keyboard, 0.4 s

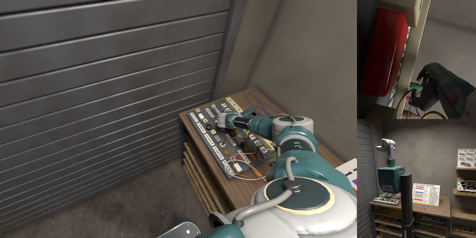R 425 671 489, 85 41 -33, 42 -14 90, 13, tips 18 27 107, 17 66 108, 7 43 72, -10 40 65, -22 40 57. Base. Head -25 52. Camera 1593, 0 79 61, 100 0 0

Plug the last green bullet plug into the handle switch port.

> a9 r35 w2 i1 e2 j3 x2 thumb -1 1 0 index 0 -1 0 little 0 0 1
